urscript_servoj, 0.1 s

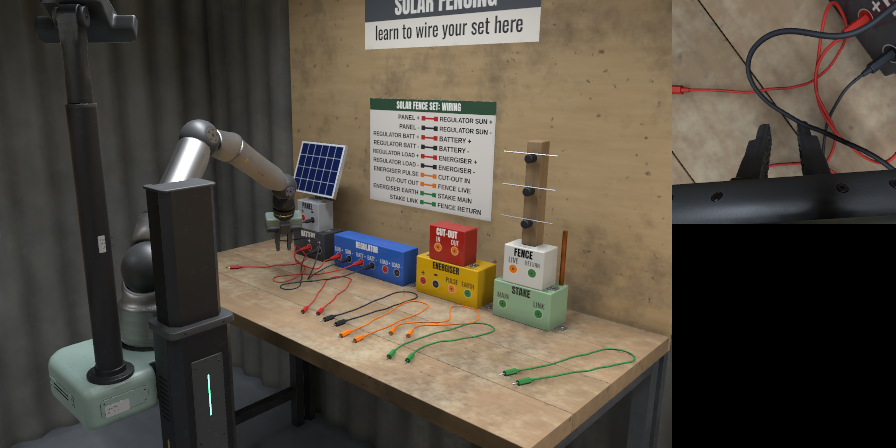R joints 54 44 -23 84 41 45 -65, 324 -597 85, 30 -19 -94, -52 -85 0, 25. Torso joints 485. Base. Camera -1193 587 630, 71 -66 -24, -68 -73 -1
servoj([0.9411, 0.7653, -0.3975, 1.4628, 0.7222, 0.7794, -1.1294])
rq_move(198)
set_torso([0.485])
set_base([0.000, 0.000, 0.0000])

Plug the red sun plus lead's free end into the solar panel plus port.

servoj([1.0181, 0.7680, -0.2293, 1.4383, 0.7160, 0.8690, -1.5124])
set_base([0.000, 0.000, 0.0001])
